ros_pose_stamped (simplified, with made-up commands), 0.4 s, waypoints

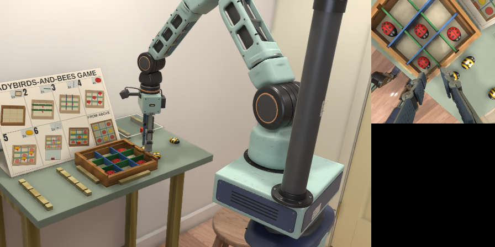R 516 -86 86, 1 0 -100, 77 -64 1, 35. Camera -354 959 731, 52 -76 -38, -80 -59 8
pose: {position: {x: 0.5157, y: -0.0864, z: 0.0864}, orientation: {x: 0.904, y: 0.427, z: 0.003, w: 0.002}}
gripper: {position: 0.0350}

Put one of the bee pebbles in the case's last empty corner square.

pose: {position: {x: 0.5214, y: -0.1126, z: 0.0866}, orientation: {x: 0.990, y: 0.144, z: 0.001, w: -0.002}}
